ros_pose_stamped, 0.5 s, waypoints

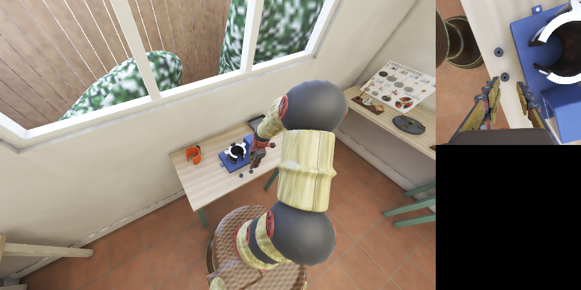R 400 -213 108, 1 -1 -100, 99 -15 1, 34. Camera 44 161 923, 55 -23 -80, -38 -93 0
pose: {position: {x: 0.3997, y: -0.2132, z: 0.1081}, orientation: {x: 0.760, y: 0.650, z: 0.001, w: 0.008}}
gripper: {position: 0.0340}

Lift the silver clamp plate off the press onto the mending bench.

pose: {position: {x: 0.4697, y: -0.1868, z: 0.1905}, orientation: {x: 0.713, y: 0.701, z: 0.003, w: 0.007}}
